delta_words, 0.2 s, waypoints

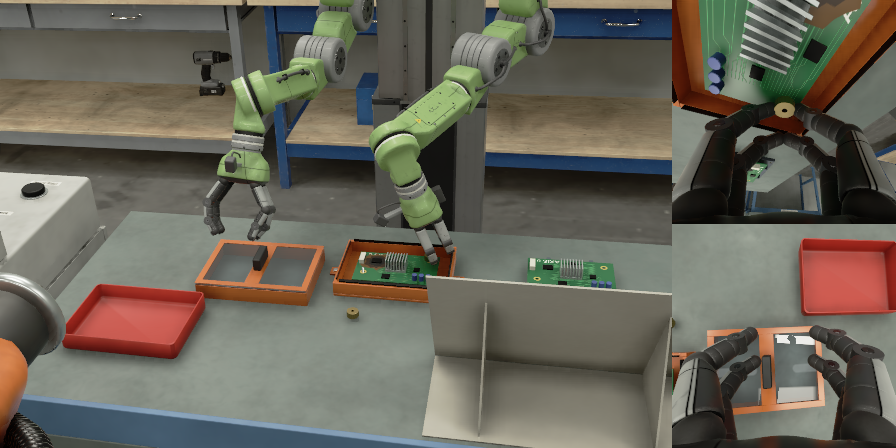R -226 781 1338, -18 89 -43, -97 -9 23, 55, tips 19 -36 146, 18 36 147, -18 36 146, -18 -36 146. L 158 874 1381, 34 94 5, -16 0 99, 15, tips 18 16 147, 18 -16 146, -18 -6 143, -18 6 143. Base. Camera 917, -3 50 86, 100 5 0

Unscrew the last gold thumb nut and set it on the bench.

R right 0 tipaway 0 open 1t500500500i500500500m500499500r500501500 L left 5 away 6 ccw 27 close 15t500488495i498513495m500504498r500496498 B500500500
